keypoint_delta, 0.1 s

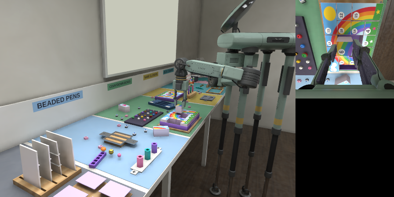R 200 350 1179, 1 100 0, 88 0 -48, 38. Base. Camera 460, 0 26 97, 100 -1 0

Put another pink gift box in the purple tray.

R500501500504501498496501503 B500500500
